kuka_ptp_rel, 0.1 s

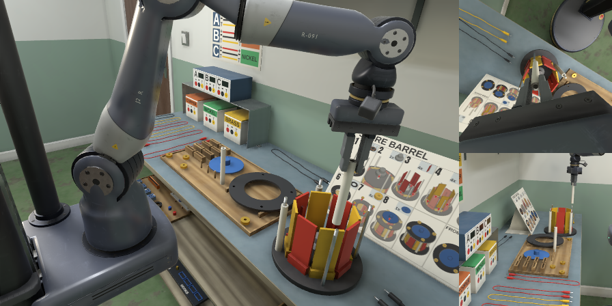R joints 42 29 67 0 84 92, 418 -324 345, 0 0 -100, -71 70 0, 16. Torso joints 569. Base. Camera -73 -557 605, 56 70 -45, 79 -61 4

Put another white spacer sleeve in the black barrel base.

PTP_REL {A1 0.11, A2 0.11, A3 -0.16, A4 0.00, A5 0.05, A6 -0.11}
GRIP(0.0)
